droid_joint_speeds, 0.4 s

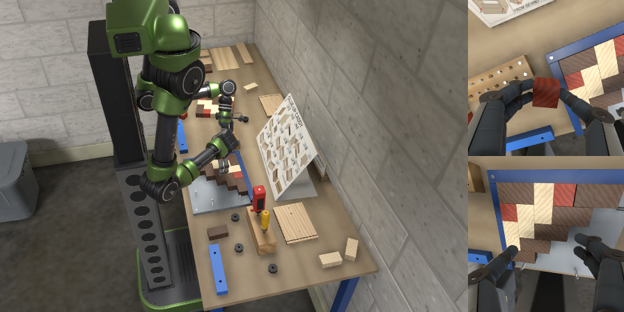R joints -38 -26 114 44 -67 110, 232 9 120, -2 14 -99, 13 -98 -14, 88, tips 0 -54 145, 12 52 147, -12 52 147. L joints 2 -22 115 36 -107 65, 303 166 124, 7 0 -100, -47 -88 -4, 34, tips 0 26 145, 12 -25 146, -12 -25 146. Torso joints 841. Base. Camera 9 -1201 1345, 17 70 -69, 97 -23 0

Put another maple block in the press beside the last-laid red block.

[0.79, 0.46, -0.17, -0.14, -1.21, -1.03, 0.30, 0.000, 0.000, 0.000, 0.000, 0.000, 0.000, 0.000, 0.000, 0.000, -0.48, -0.12, -0.02, -0.07, 0.00, -0.18, 0.85, 0.000, 0.000, 0.000, 0.000, 0.000, 0.000, 0.000, 0.000, 0.000, 0.000, 0.000, 0.000, 0.000]
